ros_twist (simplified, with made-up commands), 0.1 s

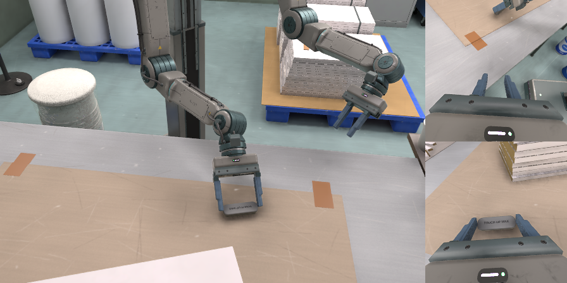R 696 -397 29, 70 -41 -59, -50 -87 1, 87. L 700 -1 75, -1 -71 -71, -100 1 0, 37. Camera 1121 -833 754, -59 48 -65, 63 78 1

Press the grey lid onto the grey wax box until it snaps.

right_twist: {linear: {x: 0.000, y: 0.000, z: 0.000}, angular: {x: 0.00, y: 0.00, z: 0.00}}
right_gripper: {position: 0.101}
left_twist: {linear: {x: 0.000, y: 0.000, z: 0.000}, angular: {x: 0.00, y: 0.00, z: 0.00}}
left_gripper: {position: 0.037}
